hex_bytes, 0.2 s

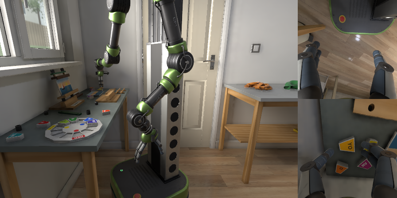R -482 294 1637, 1 100 -2, 23 -2 -97, 67, tips 0 -43 145, 12 42 147, -12 42 147. L 2 509 743, 0 100 0, 90 0 44, 126, tips 0 75 145, 12 -74 147, -12 -74 147. Base. Camera 1089, 0 26 96, 100 1 0

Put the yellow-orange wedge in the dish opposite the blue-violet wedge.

8007FB81C80080080079C8008228008007DE8008007DE800800800800800800800000800800800800800800800800800800800800
